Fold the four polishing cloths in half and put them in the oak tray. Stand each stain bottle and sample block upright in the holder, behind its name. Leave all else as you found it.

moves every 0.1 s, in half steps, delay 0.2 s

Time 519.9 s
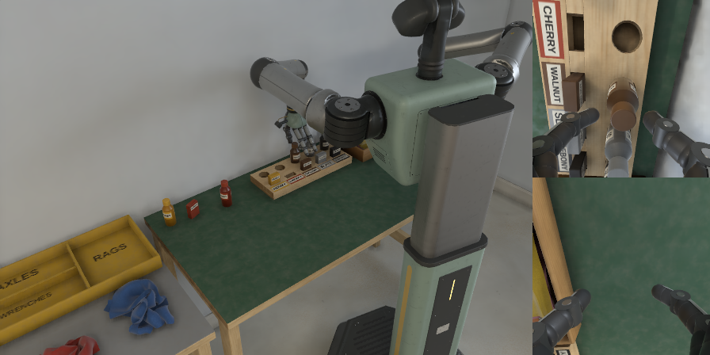C534 R639731666500600500558500419062t500460645i523601631m500539647r477603629e704637643 L518739661500600500442500582044t500532645i523398629m500470646r477401632e495638595

L457474464500496500500r500498498
L435486448500494500500
L424494437500492500500
L419498434500492500500e447494440
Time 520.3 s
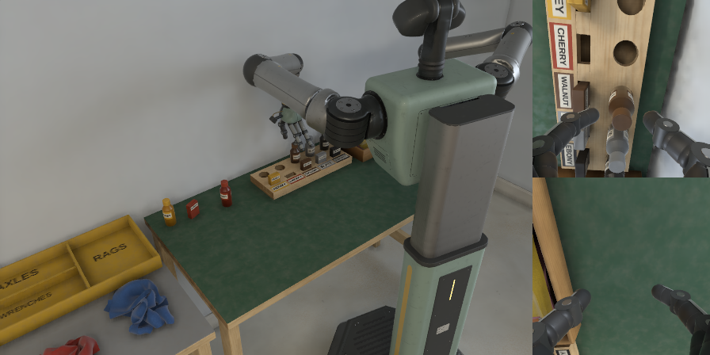C534 R639731666500600500558500419062t500460645i523601631m500539647r477603629e704637643 L512731656500600501441499580044t500532645i523398629m500470646r477401633e490634590

L420498436499492499500r500497498e454494442
L423498436499492499500e457498439
L423500436500492500500r500496496e460500436
L421498437500492500500
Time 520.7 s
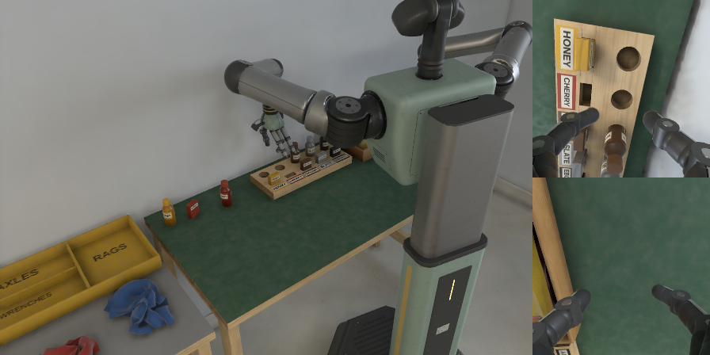C534 R639731666500600500558500419062t500460645i523601631m500539647r477603629e704637643 L494731642500600500436500576044t500532645i523398629m500470646r477401632e477632576

L421498434499492501500
L421498434500492500500
L421498437500492500500
L421498437499492501500
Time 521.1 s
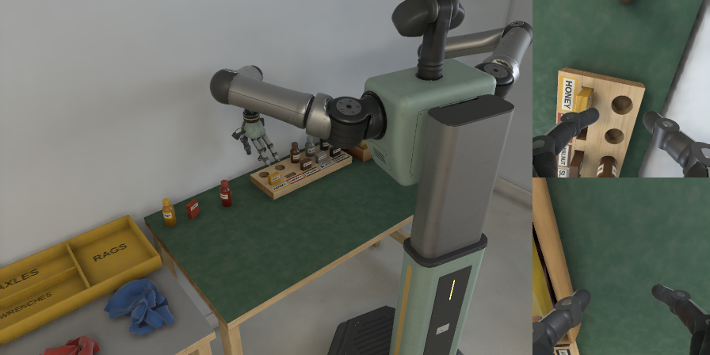C534 R639731666500600500558500419062t500460645i523601631m500539647r477603629e704637643 L476731628500600500431500573044t500532645i523398629m500470646r477398629e468633561

L421498437499492501500
L424498437500494500500e486502446
L421498434500492500500e489502449
L421500437500490500500e492506457
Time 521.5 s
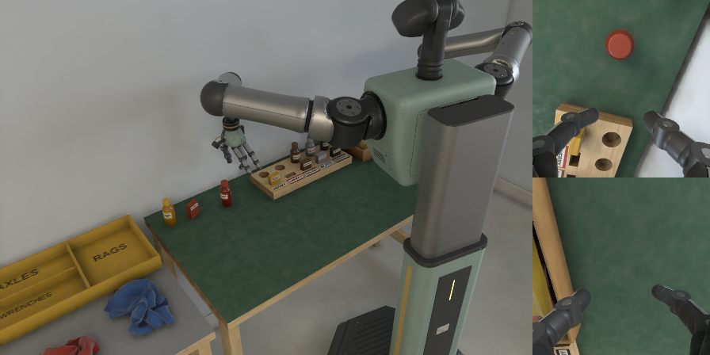C534 R639731666500600500558500419062t500460645i523601631m500539647r477603629e704637643 L459731615500600500427500568044t500532645i523398629m500470646r477398629e463634547

L419504437500490500500
L419506443500490500500
L417510444499488501500
L424514448499488501500
